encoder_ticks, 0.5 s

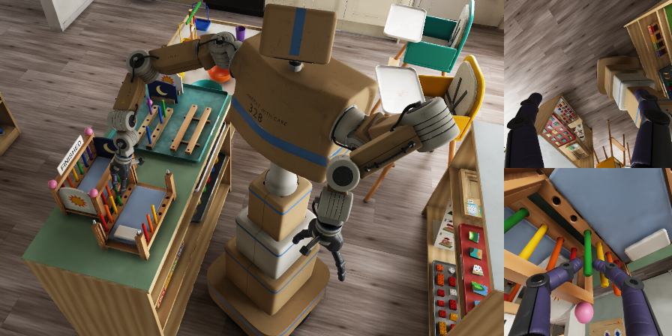R joints 68 51 -97 82 -46 -23 37, 466 -407 148, 34 -6 -94, 23 97 2, 12, tips 0 -16 146, 0 13 147. L joints -18 146 15 120 -48 37 -118, 324 374 455, 0 0 -100, 0 -100 0, 126, tips 0 75 146, 0 -74 147. Torso joints 697. Base. Camera 861 604 1439, -49 -43 -76, -69 72 4
2817,2629,943,2978,1522,1789,2474,12,0,-16,146,0,13,147,1843,3711,2222,3413,1502,2471,707,126,0,75,146,0,-74,147,697,0,0,2048

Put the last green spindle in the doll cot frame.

2832,2639,950,2999,1498,1786,2486,25,0,-21,146,0,21,147,1843,3711,2222,3413,1502,2471,707,126,0,75,146,0,-74,147,697,0,0,2048
